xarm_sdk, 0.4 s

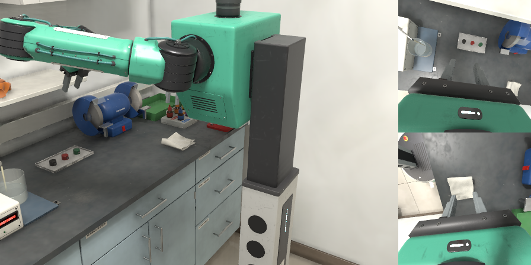R 512 -349 210, 0 22 -98, 100 0 0, 40. L 639 109 375, 46 0 -89, -1 -100 0, 46. Base. Camera -547 1127 832, 48 -78 -39, -85 -53 1
right.set_servo_cartesian([511.5, -348.6, 209.9, -179.9, -12.5, 90.3])
right.set_gripper_position(309)
left.set_servo_cartesian([639.0, 109.5, 374.9, -179.7, -27.4, -0.7])
left.set_gripper_position(354)
base.move(0.0, 0.0, 0.0)

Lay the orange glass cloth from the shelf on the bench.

right.set_servo_cartesian([511.8, -348.2, 209.8, -179.9, -12.5, 90.3])
left.set_servo_cartesian([691.7, 169.7, 417.3, -179.8, -33.0, -0.4])
base.move(-0.1, 0.0, 0.0)
